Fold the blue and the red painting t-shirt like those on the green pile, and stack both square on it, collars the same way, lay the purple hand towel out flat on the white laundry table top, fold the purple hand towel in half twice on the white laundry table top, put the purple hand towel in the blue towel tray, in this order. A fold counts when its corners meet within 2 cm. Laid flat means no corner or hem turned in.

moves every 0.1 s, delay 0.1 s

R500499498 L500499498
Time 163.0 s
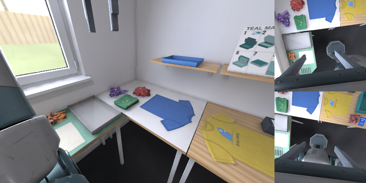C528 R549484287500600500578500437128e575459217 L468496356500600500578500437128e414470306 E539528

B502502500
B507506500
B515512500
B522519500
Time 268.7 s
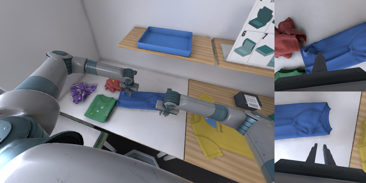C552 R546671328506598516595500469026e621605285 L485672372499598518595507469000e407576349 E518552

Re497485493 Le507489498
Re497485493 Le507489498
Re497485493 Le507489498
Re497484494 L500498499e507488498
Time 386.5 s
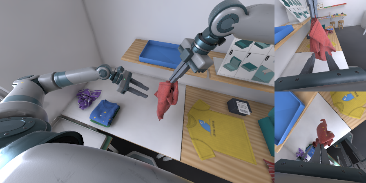C552 R542589334476597509527515405004e633528289 L516620339585550485480503402044e377591325 E518552

L508498504
hold
L502499500500501501500
hold
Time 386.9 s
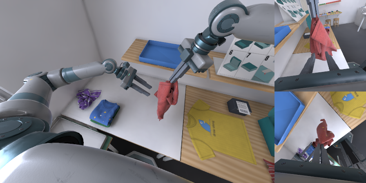C552 R542588334476597509527515405004e633528289 L519620342581554479473503404044e383591330 E518552

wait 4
L501499498
hold
hold
hold
L503501498500500500496
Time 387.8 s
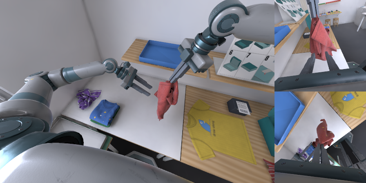C552 R542589334476597509527515405004e633528289 L519620342581554478473502404044e384591331 E518552

L505502498
L508504498
L511506497
L514508497
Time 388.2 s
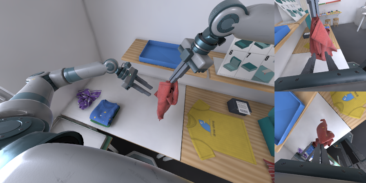C552 R542588334476597509527515405004e633528289 L521621342581554478473502404040e385592331 E518552

L517509496501500499500
L518510496
L518510496
L517509496
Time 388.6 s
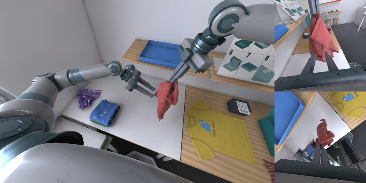C552 R542589334476597509527515405004e633528289 L526624341581554478473503404040e389595333 E518552

L514508497
L511506497
L508504498
L505502498
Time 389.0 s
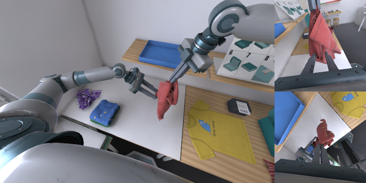C552 R542589334476597509527515405004e633528289 L531627340582554479473503404040e393598334 E518552

hold
hold
hold
L500499499500500500460
hold
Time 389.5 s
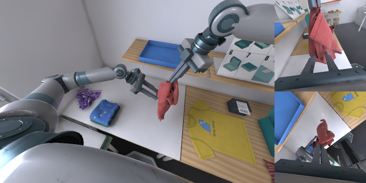C552 R542588334476597509527515405004e633528289 L532628340582554479473503404040e395599334 E518552

hold
hold
hold
hold
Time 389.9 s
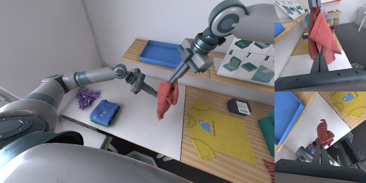C552 R542588334476597509527515405004e633528289 L532628340582554479473503404003e395599334 E518552

hold
hold
hold
hold
